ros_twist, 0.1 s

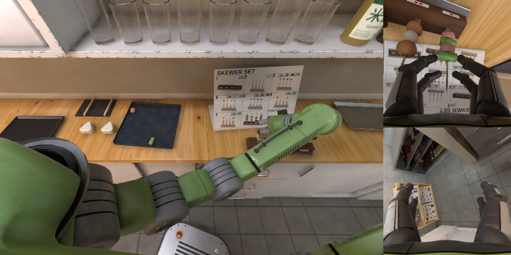R 215 -616 100, -44 -61 -66, -1 74 -67, 126, tips 18 -74 147, 18 74 147, -18 74 147, -18 -74 147. L 595 -132 142, 49 30 -82, -52 86 0, 36, tips 19 26 147, 18 -26 147, -18 -19 145, -18 19 145. Base. Head 19 52. Camera 104 22 666, 58 21 -79, 33 -94 0

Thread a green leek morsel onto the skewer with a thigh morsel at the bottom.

right_twist: {linear: {x: 0.000, y: 0.000, z: 0.000}, angular: {x: 0.00, y: 0.00, z: 0.00}}
right_gripper: {position: 0.126}
right_thumb: {thumb_x: 0.000, thumb_y: 0.000, thumb_z: 0.000}
right_index: {index_x: 0.000, index_y: 0.000, index_z: 0.000}
right_middle: {middle_x: 0.000, middle_y: 0.000, middle_z: 0.000}
right_ring: {ring_x: 0.000, ring_y: 0.000, ring_z: 0.000}
left_twist: {linear: {x: 0.000, y: 0.000, z: 0.000}, angular: {x: 0.00, y: 0.00, z: 0.00}}
left_gripper: {position: 0.044}
left_thumb: {thumb_x: 0.000, thumb_y: 0.024, thumb_z: 0.000}
left_index: {index_x: 0.000, index_y: -0.040, index_z: 0.000}
left_middle: {middle_x: 0.000, middle_y: -0.050, middle_z: 0.010}
left_ring: {ring_x: 0.000, ring_y: 0.050, ring_z: 0.010}
cmd_vel: {linear: {x: 0.000, y: 0.000}, angular: {z: 0.00}}
head: {pan: 0.00, tilt: 0.00}
